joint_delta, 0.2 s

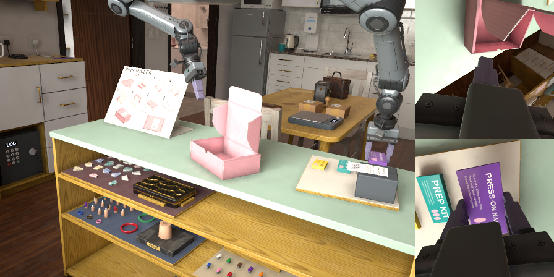R joints 56 41 -102 52 -35 3 77, 525 -404 75, 19 10 -98, 45 -89 0, 56. L joints 18 68 -64 126 -50 -13 111, 209 176 225, -13 -52 -85, -20 -82 53, 0. Torso joints 647. Base. Camera -761 -889 509, 66 69 -30, 73 -68 4

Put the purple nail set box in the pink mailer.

R502579525660484413557490 B500500500
